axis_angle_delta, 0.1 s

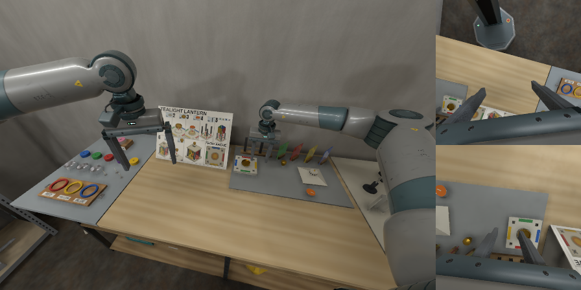R 631 -333 96, 0 0 -100, 42 91 0, 58. L 509 116 281, 0 0 -100, 0 100 0, 128. Base. Camera 141 -19 613, 77 -16 -62, -21 -98 0

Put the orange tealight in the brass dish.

right position: -5.0 -4.8 0.0; rotation: 0.14 0.99 -0.05 0.3
left position: 0.0 0.0 0.0; rotation: -0.03 -1.00 0.02 0.1
base: 0.0 0.0 0.0
